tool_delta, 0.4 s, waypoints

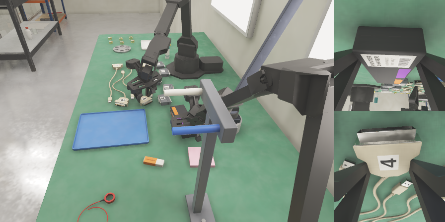R -94 537 799, -20 96 22, -73 0 -68, 41. L 85 532 602, -13 80 59, -98 0 -21, 57. Camera 552, 1 60 80, 100 -2 0

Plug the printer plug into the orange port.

R494500473499500492490 L455500495502494498490
